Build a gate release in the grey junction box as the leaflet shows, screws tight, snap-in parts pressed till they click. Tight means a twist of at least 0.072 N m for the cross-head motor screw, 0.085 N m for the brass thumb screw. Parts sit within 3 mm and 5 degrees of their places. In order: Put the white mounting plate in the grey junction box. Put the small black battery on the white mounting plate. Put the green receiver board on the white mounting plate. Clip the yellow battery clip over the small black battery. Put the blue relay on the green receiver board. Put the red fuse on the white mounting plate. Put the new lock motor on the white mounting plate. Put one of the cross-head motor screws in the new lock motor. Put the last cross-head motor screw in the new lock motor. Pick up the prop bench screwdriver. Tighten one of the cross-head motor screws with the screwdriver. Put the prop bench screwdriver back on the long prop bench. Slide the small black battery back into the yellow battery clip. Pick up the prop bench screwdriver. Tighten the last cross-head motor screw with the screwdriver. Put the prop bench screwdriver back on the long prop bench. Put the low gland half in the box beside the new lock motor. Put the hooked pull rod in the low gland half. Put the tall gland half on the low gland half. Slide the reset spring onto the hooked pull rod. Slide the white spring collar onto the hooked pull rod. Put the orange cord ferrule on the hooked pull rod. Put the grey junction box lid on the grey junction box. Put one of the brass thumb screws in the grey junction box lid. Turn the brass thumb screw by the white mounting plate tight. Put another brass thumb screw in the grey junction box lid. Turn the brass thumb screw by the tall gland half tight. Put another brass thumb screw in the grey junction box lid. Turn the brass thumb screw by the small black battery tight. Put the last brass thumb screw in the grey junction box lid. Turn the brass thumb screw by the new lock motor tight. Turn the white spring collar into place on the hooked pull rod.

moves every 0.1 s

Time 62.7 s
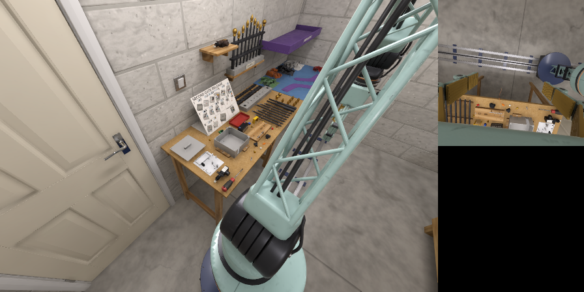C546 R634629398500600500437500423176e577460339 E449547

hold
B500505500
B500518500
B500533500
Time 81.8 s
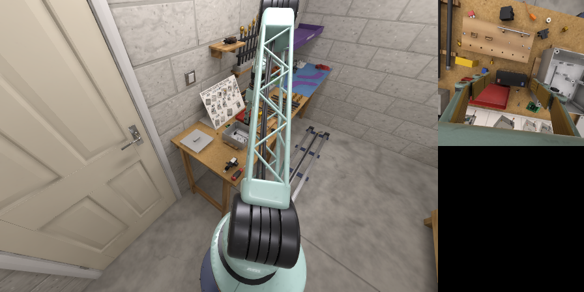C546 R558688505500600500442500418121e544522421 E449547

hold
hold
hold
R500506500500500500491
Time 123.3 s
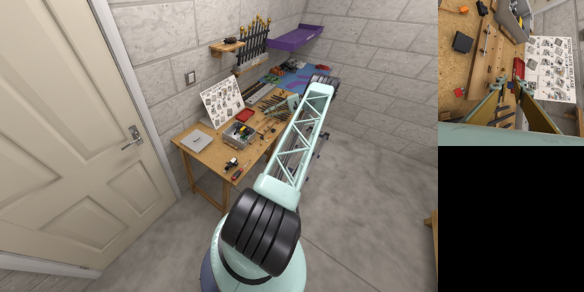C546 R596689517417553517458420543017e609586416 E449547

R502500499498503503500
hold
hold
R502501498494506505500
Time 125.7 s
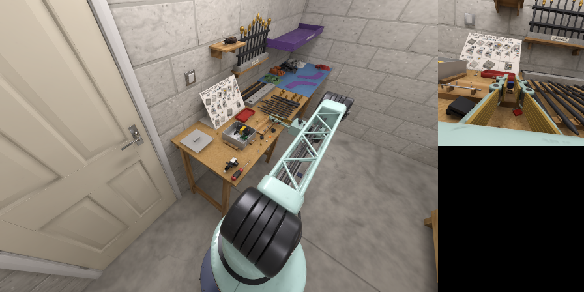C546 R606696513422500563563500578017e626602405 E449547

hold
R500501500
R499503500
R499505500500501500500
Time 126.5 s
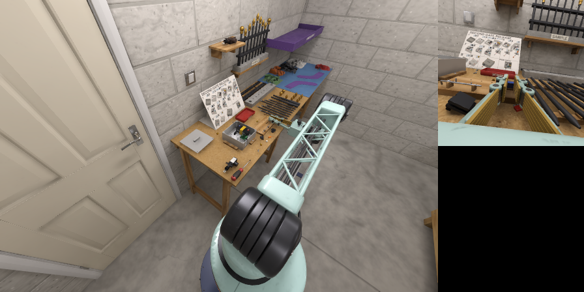C546 R606699513423500563563500577017e625604405 E449547

hold
R500500500
R501500500500499500513
hold
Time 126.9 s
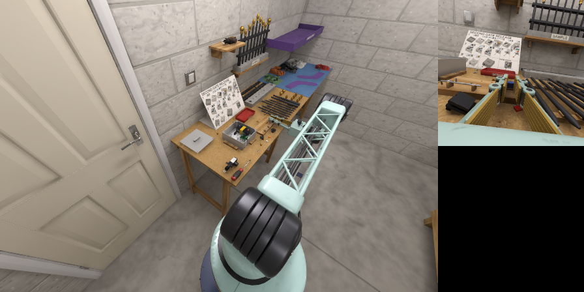C546 R606699513422501563563500578025e626604405 E449547

R500500500500500500500
hold
R500499500
R500493500
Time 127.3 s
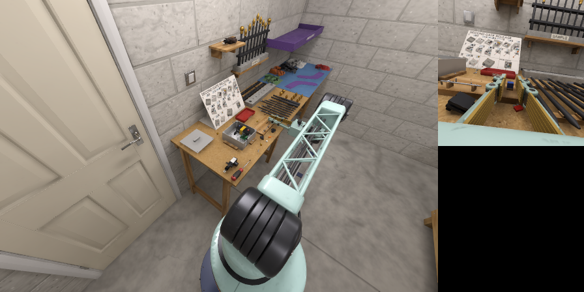C546 R606698513423501563563500577031e626604405 E449547

R500485500
R500481500498496496500
R500482500497491490509
R499485500496486484500
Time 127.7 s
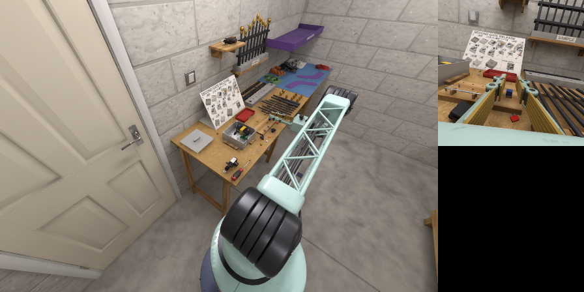C546 R606691513418509557557496582031e625595405 E449547

R498490501495482480500
R498493502495481478500
R498495502497481477500
R498495501498482477500
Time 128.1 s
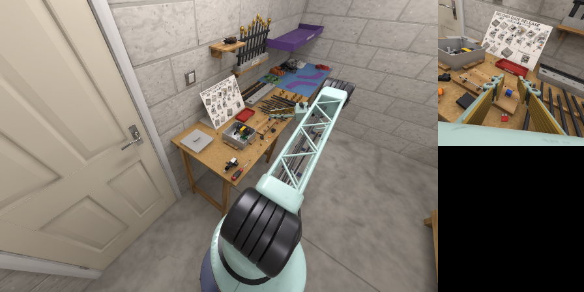C546 R605688513414539532529487595040e620588409 E449547

R498496502499482477500
R497497502499482476500
R497499502500481476500
R497499502501481476500
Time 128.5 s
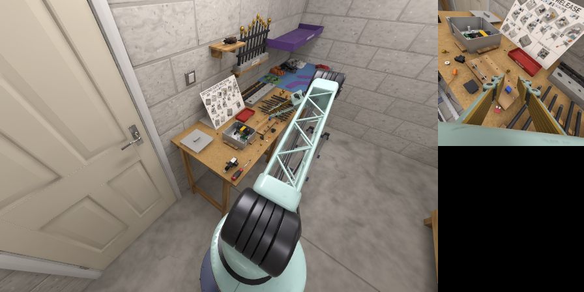C546 R604687514426566510497482598040e610581415 E449547

R498500502502481476500
R497500502503481477500
R498501502504481476500
R498501502504481476500
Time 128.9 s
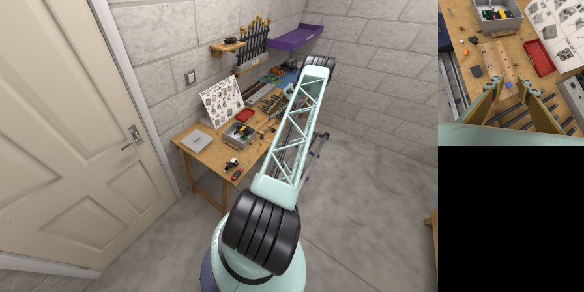C546 R603687514450586497464482592040e597569420 E449547

R497501502504481476500
R499503502505481476500
R499503502506480476500
R499502501506480477500
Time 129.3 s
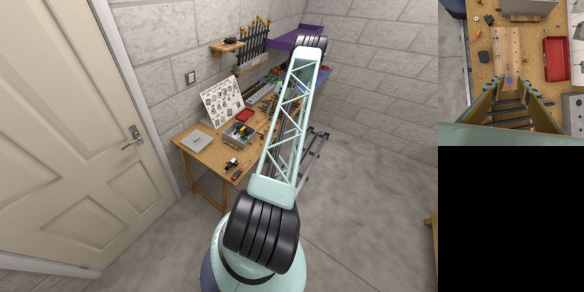C546 R603688515476597495439489578040e582552423 E449547

R499504501506482479500
R499506501505487484500
R499507500503492490500
R499505500
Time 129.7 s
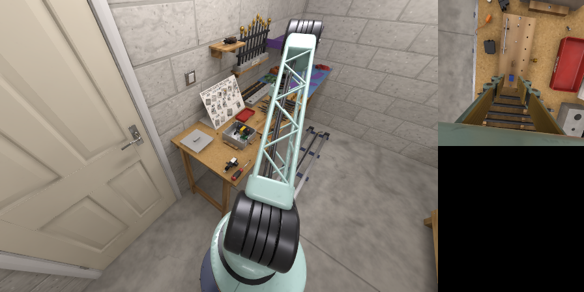C546 R603691515498600500423498563040e572541422 E449547

R499502500500499497500
hold
hold
R500505500500500500491
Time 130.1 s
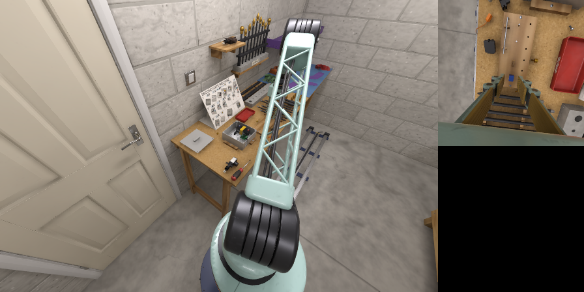C546 R603691516500600500422500563040e570540423 E449547

R499510500500501500500
R499513500
R500511500
R500506500500500500500
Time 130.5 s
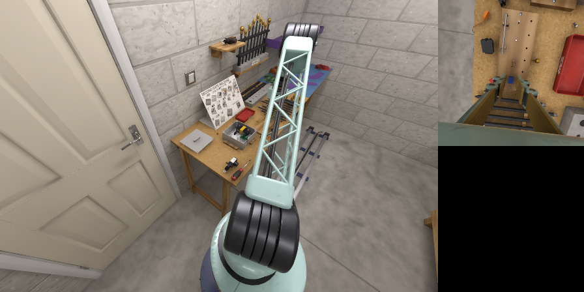C546 R602696515500600500423500564031e571543424 E449547

hold
hold
R500500500500500500469
hold
hold
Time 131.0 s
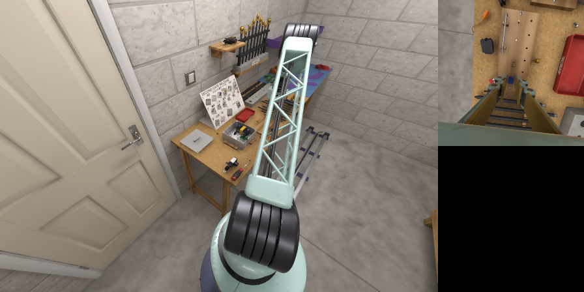C546 R602696515500600500423500564016e571544424 E449547

hold
hold
hold
hold
hold
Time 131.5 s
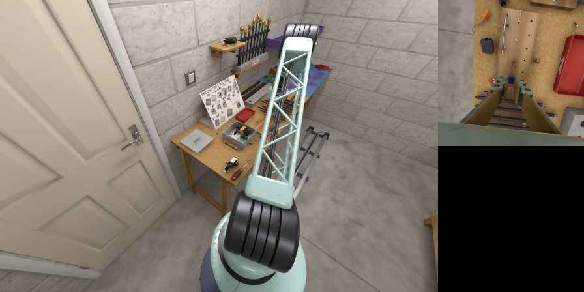C546 R602696515500600500423500564013e571544424 E449547

R500491500
R499481499
R495468495
R489462490
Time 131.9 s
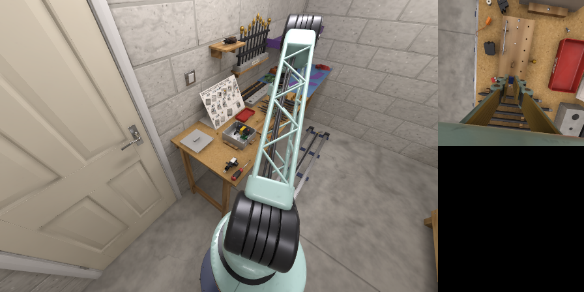C546 R601687514500600501423500564013e569537422 E449547

R481461482
R474464477
R469470472
R465475469
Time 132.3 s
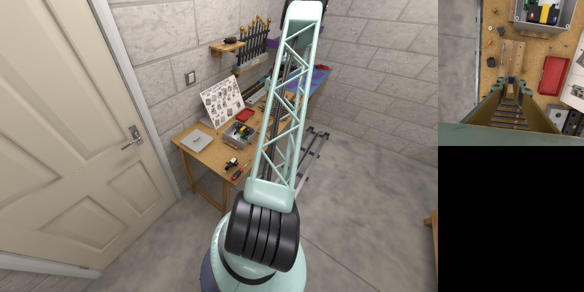C546 R589672503501600502423499564013e562518413 E449547

R463482467
R462487466
R461493465
R461497465
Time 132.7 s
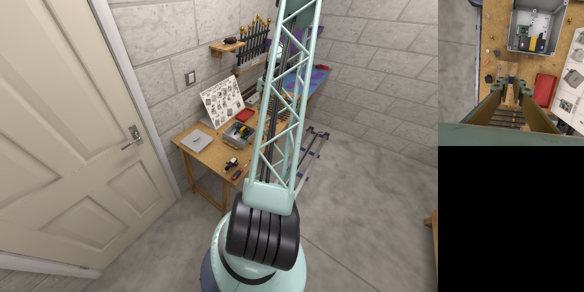C546 R575667490501600502423500564013e553502405 E449547

R461501465
R461504464
R462509465
R463515467
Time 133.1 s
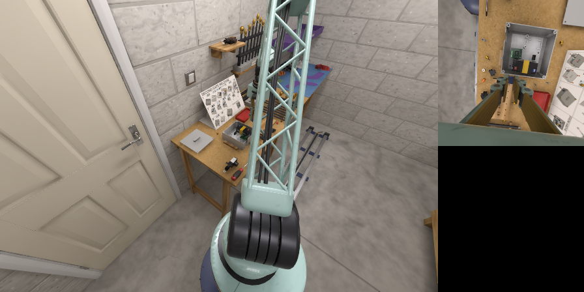C546 R556670473501600502423500564013e543493400 E449547

R465522468
R468528471
R475533478
R483534485499499501500
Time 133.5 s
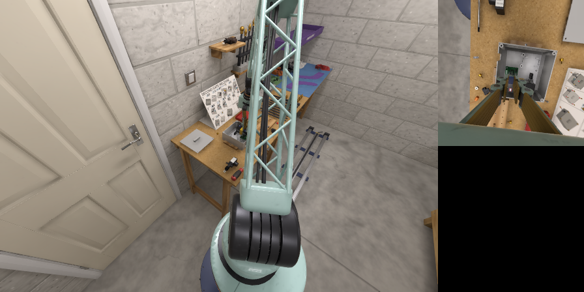C546 R544683462501600500423501564013e536495402 E449547

R492528493
R498520497
R500510500
R500503500
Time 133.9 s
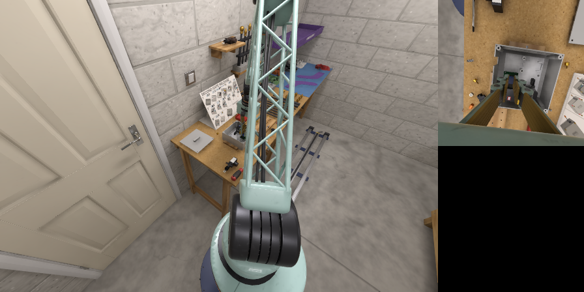C546 R542690461500600500422500563013e536500407 E449547

hold
hold
R500503501
R501506501
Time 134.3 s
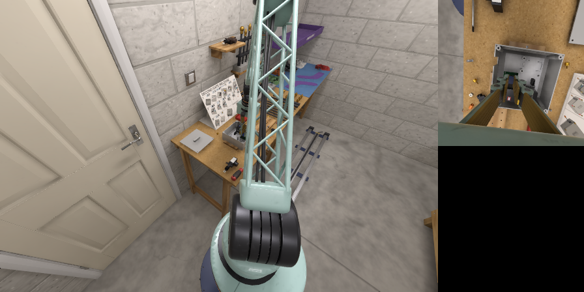C546 R542690461500600500422500563013e536501407 E449547

R501507500
R500506500
hold
hold
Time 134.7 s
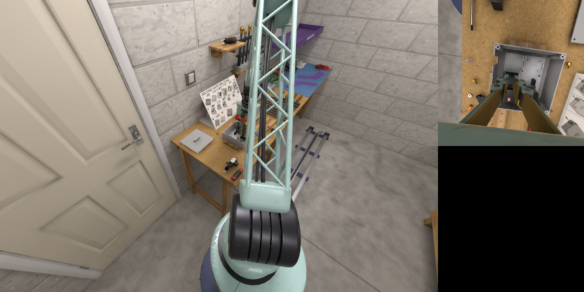C546 R542692461500600500422500563013e536502408 E449547

hold
R500505499
R500507499
R500509499
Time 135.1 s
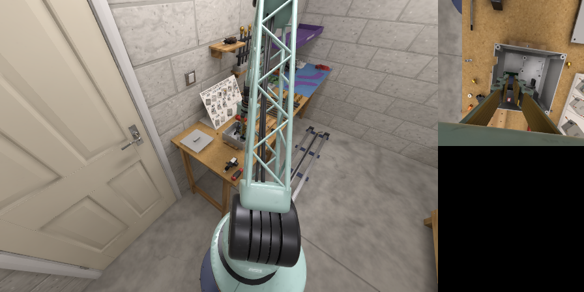C546 R542692461500600501422500563013e536502408 E449547

R500510500
R500508500
hold
hold
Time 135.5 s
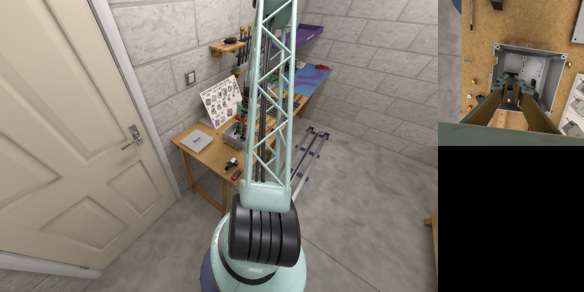C546 R542693461500600500422500563013e536503409 E449547

R500505500
R500502500
R500500500
R500498500
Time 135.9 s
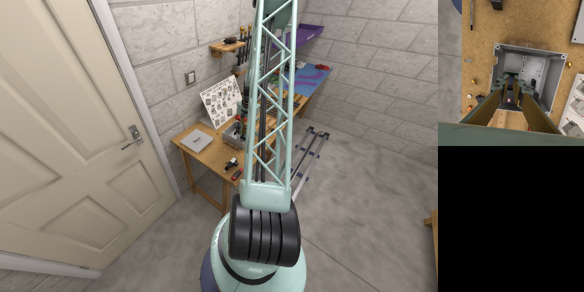C546 R542693461500600500422500563013e536502408 E449547

R500497500
hold
hold
hold
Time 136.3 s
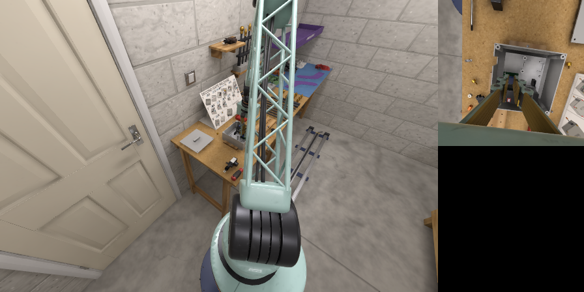C546 R542692461500600500422500563013e536502408 E449547

R500501500
R500502500
R500502500
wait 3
R501500500500500500514
hold
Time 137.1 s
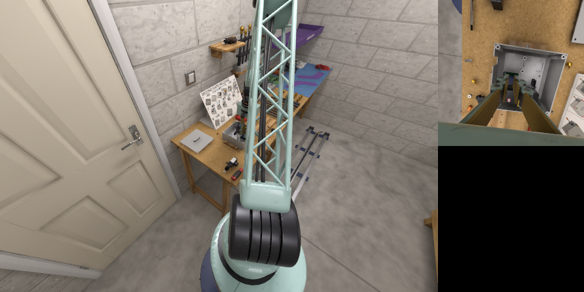C546 R542693461500600500422500563013e536502408 E449547

hold
hold
hold
hold
R500499500
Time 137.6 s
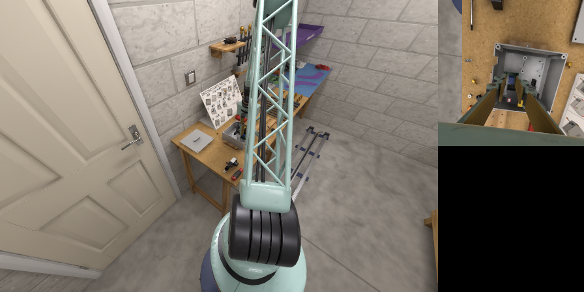C546 R543693461500600500422500563028e536502408 E449547

R500492500
R501482501500501500507
R506473504500506500500
R514470509500511500500
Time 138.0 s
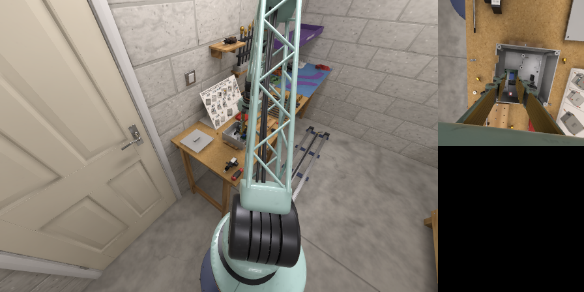C546 R545684462500600500426500568035e536498405 E449547

R527474517499516500500
R539480524499518500500
R546487528500518500500
R547491528500516500500
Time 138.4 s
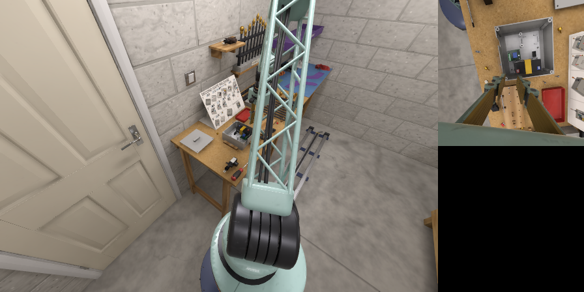C546 R561675472500600500446500584035e545496402 E449547

R547495529500515500500
R547499530501514499500
R548501529501514499500
R547504529501514499500
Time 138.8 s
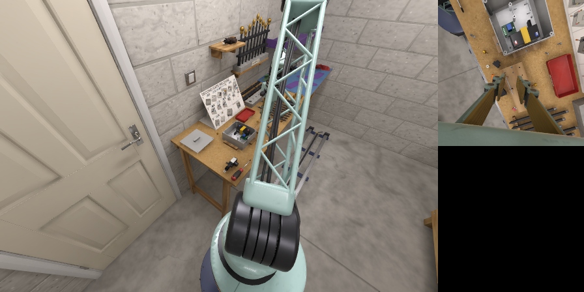C546 R579674483499600498463501593035e557505406 E449547

R548507529502513498500
R547509529502513498500
R546512529502514499500
R546516529502514499500
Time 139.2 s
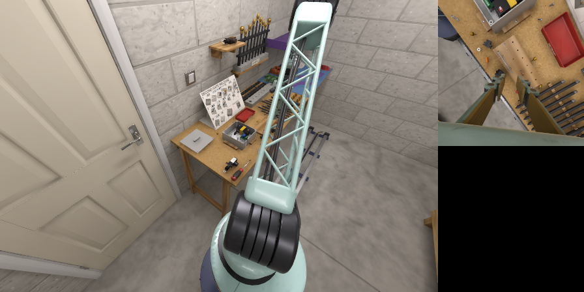C546 R602678497498600498486502599035e569518411 E449547

R544521527502515498500
R541526525502516498500
R534533522502517498500
R527537517502517498500
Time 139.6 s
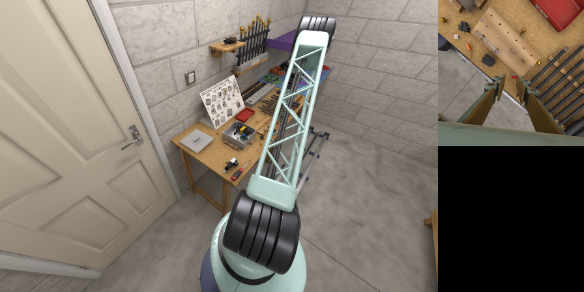C546 R618690507498600498511503599035e580538418 E449547

R515533510503511498500
R506524504503504498500
R501511501
hold
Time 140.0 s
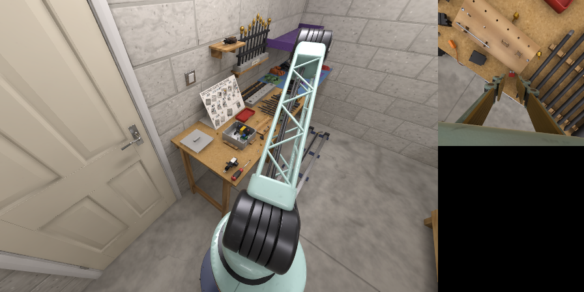C546 R621699509499600499518501598035e583547421 E449547

R499500500
R499500500
hold
hold
R500500500500500500490
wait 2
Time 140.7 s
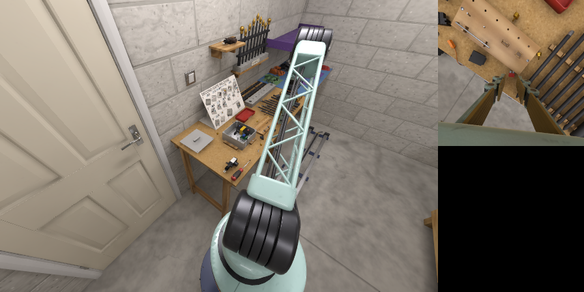C546 R621699509500600500518500598035e582546421 E449547

hold
hold
hold
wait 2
R500503500
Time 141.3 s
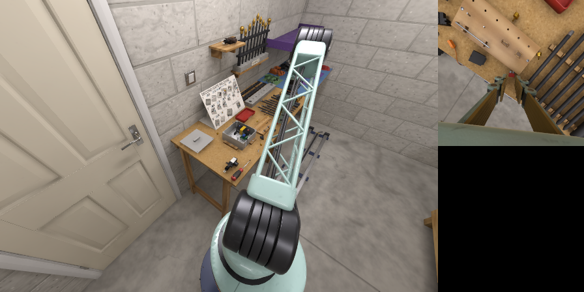C546 R621699509500600500518500598025e582546421 E449547

R499507500500501500500
R499511501
R499512501
R499509500
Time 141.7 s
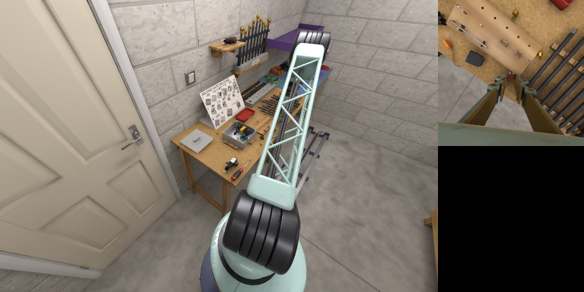C546 R621702509500600500519500598025e583549422 E449547

hold
hold
hold
R500501500500500500475
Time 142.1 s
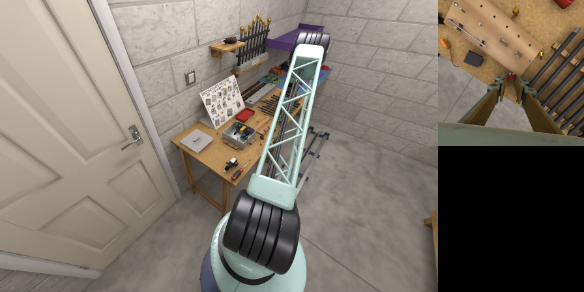C546 R621703509500600500519500598025e583549422 E449547

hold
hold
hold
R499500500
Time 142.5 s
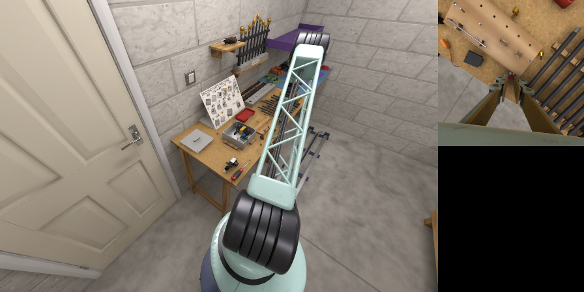C546 R621704509500600500519500598018e583550422 E449547

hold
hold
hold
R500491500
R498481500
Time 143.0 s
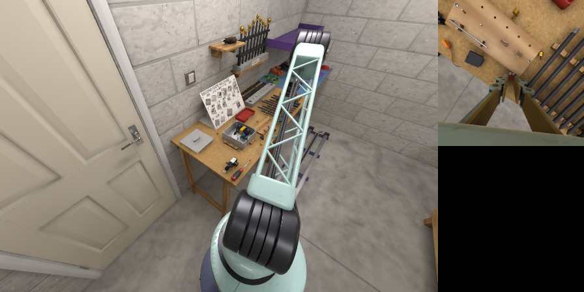C546 R621701509500600500519500598018e582549421 E449547

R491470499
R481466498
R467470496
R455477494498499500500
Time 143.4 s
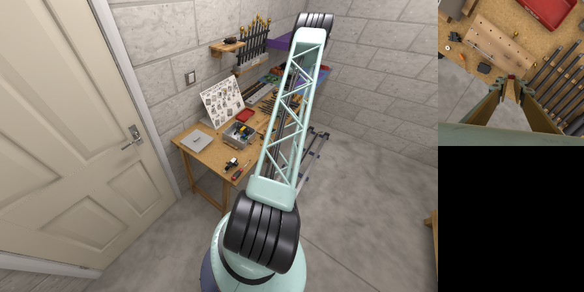C546 R610688508501600501519499598019e576536418 E449547

R449487494
R447493494
R446500494499499501500
R446504494
